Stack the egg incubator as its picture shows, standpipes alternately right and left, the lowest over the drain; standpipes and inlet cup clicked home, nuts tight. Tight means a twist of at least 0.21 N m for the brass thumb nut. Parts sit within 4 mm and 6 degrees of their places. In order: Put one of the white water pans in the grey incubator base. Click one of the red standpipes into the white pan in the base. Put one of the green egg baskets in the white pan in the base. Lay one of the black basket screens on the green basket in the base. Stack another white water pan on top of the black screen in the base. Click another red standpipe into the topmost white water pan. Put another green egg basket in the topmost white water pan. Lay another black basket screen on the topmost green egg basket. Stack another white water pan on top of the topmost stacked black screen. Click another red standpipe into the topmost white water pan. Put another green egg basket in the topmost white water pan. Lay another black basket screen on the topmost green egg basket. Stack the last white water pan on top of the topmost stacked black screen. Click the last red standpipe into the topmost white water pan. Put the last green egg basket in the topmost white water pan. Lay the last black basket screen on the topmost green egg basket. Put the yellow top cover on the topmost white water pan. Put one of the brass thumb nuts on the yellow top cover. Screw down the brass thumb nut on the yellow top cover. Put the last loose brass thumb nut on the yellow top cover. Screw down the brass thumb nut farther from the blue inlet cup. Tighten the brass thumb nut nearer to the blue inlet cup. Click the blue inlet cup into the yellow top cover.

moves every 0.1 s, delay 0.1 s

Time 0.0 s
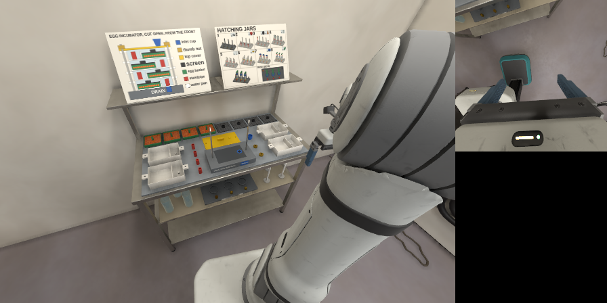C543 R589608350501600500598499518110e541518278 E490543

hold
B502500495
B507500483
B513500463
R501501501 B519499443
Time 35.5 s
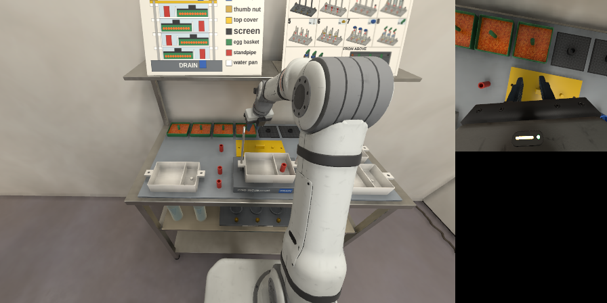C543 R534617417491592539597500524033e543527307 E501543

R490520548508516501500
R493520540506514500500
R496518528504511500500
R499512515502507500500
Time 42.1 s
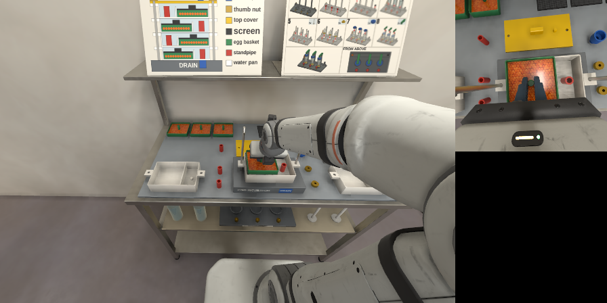C543 R538616363500587549600500500012e545518255 E501543

R500514499
R500514499
R500513500
R500513500
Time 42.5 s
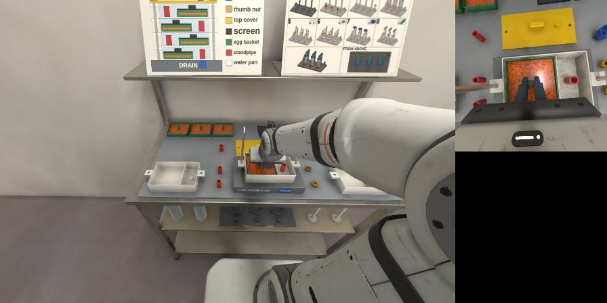C543 R538622363500587549600500500012e544517259 E501543

R500509500
hold
R500500499
hold
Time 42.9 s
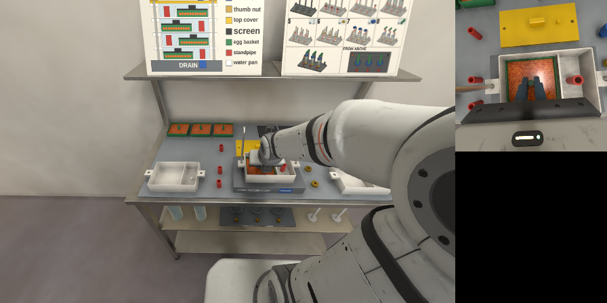C543 R538624363500587549600500500012e544517261 E501543

hold
R500500500500500500514
R500500500500500500512
hold
hold
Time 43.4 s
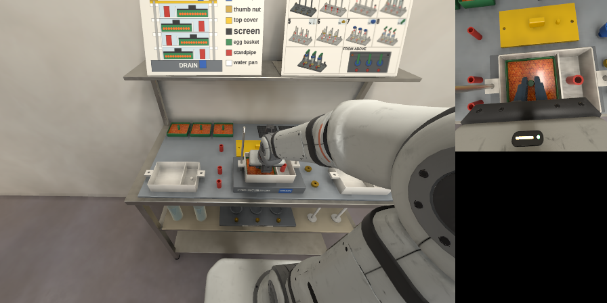C543 R538624363500587549600500500023e544517260 E501543

hold
hold
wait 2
R500487493
R500475488500500500505
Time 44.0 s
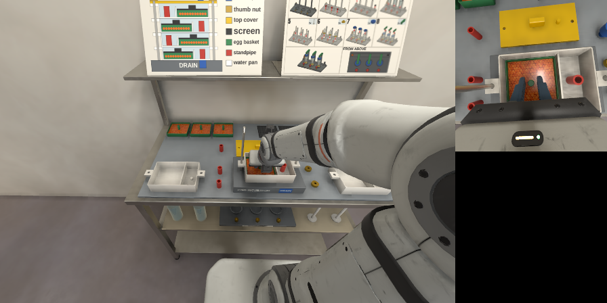C543 R538623362500587549600500500024e544517258 E501543

R502469491
R505473503
R510475522500500500500
R514476537501501500504
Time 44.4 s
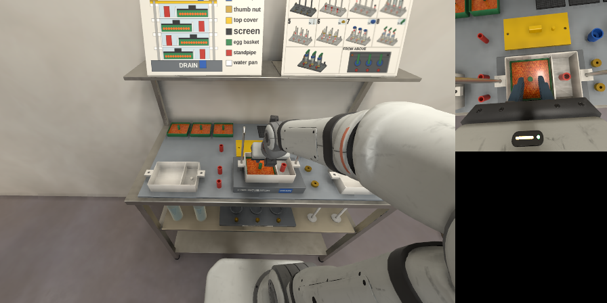C543 R540611363500587550600500500029e545518252 E501543

R517485547
R518496552501500500504
R518506553
R517511552501500499503
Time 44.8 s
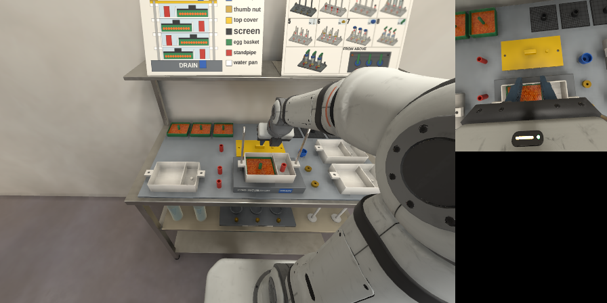C543 R547608383500587550600500500037e544517270 E501543

R515514551500501499500
R515515552
R515515552
R515514552
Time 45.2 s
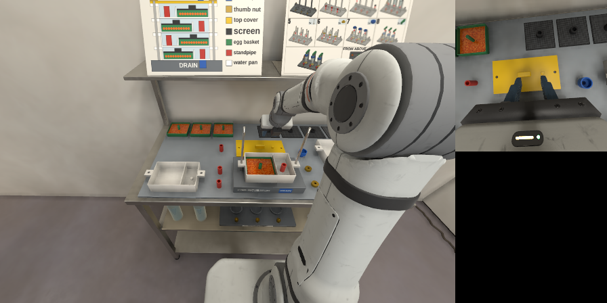C543 R553614404501587549600499499040e546522292 E501543

R515514552
R515516552500500500505
R514520550
R512523547
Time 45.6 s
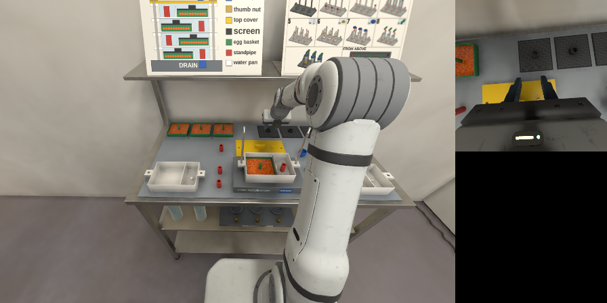C543 R559621425501587549600500499045e549530313 E501543

R509526539501501500497
R505526529
R502518516
R501508507
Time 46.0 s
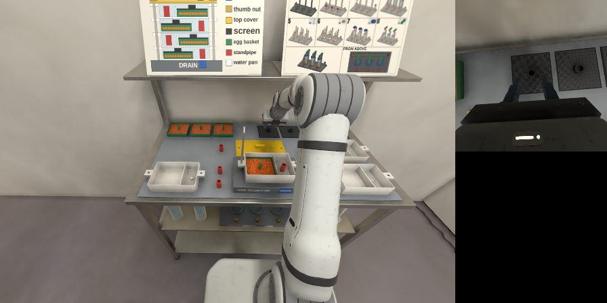C543 R562630437501587549600500498042e551539325 E501543

R500501502
R500500500501500500500
hold
hold
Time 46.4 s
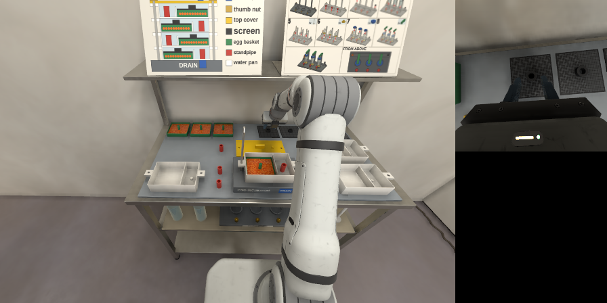C543 R562631438501587550600500498042e551539326 E501543

hold
hold
R501506505500499500500
R501512510
R501516512500499500500
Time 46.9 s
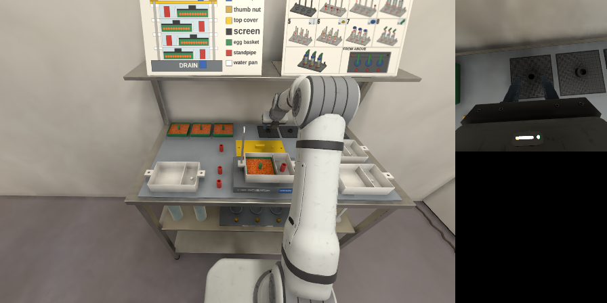C543 R562633440501587550600500499042e551541328 E501543

R500514510500499500500
R500510506
R500506504
hold
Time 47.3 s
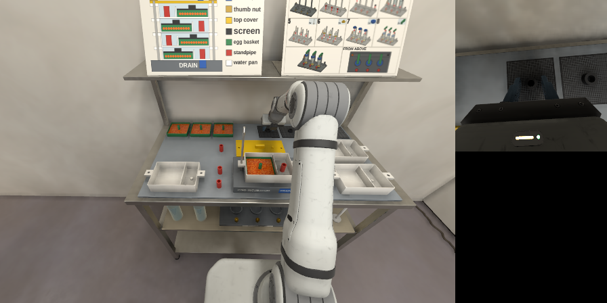C543 R562638443500587550600500500042e552545332 E501543

hold
R500500499500500500460
R500500500500500500460
R500500500500500500460
R500500500500500500466
